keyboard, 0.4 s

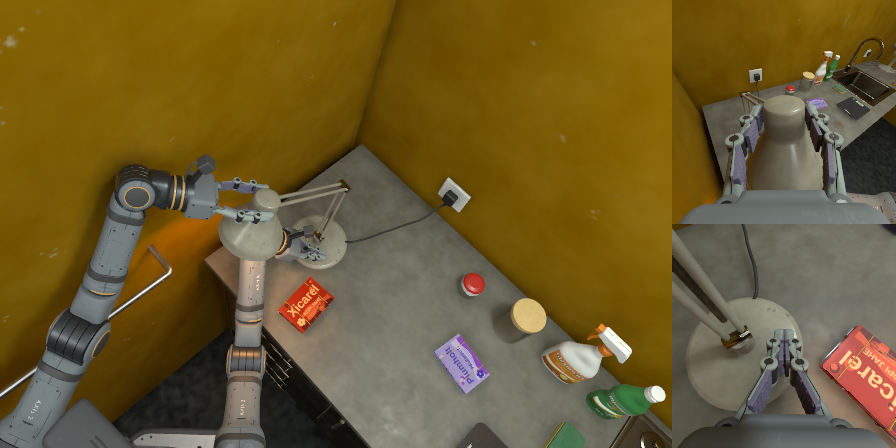R 134 1245 540, 75 65 7, 9 0 -100, 0. L -22 858 476, 94 32 12, 18 -17 -97, 55. Camera 2197, 13 88 45, 99 -14 0

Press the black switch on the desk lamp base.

R> a2 r17 L> x12
